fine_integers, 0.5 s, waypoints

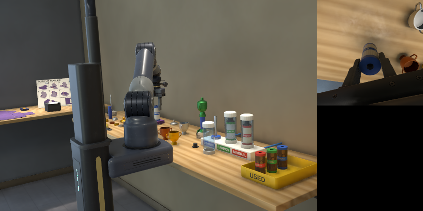R 432 495 157, 0 1 -100, 47 -88 -1, 39. Base. Camera -582 -1233 503, 51 85 -16, 85 -52 -5
43181,49465,15653,-30423,-7592,-30,3949,0,0,0

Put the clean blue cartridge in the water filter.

45990,35252,27593,-30956,-5146,-37,3461,-4,-18,1
